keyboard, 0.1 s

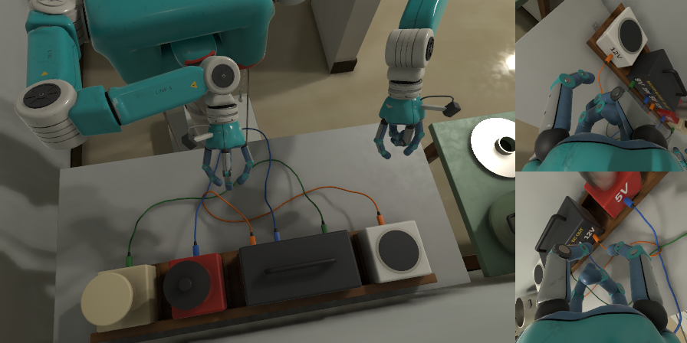R -56 656 213, 7 65 -75, -5 76 65, 0, tips 0 -25 123, 21 0 123, 0 -17 79, -21 0 123. L 306 652 276, 12 75 -65, 15 -66 -74, 0, tips 0 -18 96, 21 0 123, 0 16 68, -21 0 123. Base. Camera 840, 0 94 33, 100 -1 0

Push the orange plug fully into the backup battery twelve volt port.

esc
